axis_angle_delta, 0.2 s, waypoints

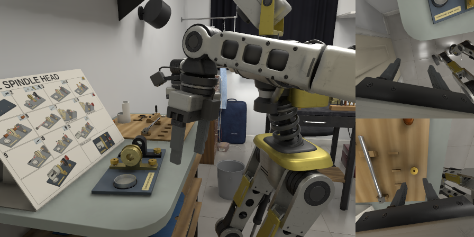R 290 -324 947, 0 0 -100, -99 14 0, 41. L 353 320 1031, 15 0 -99, -68 -72 -10, 72. Base. Camera 427 793 1229, -11 -96 -26, -99 12 -2

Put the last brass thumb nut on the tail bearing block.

right position: -0.5 -1.7 -1.2; rotation: -0.11 -0.06 -0.99 3.8
left position: 0.0 0.0 0.0
base: 0.0 0.0 0.0
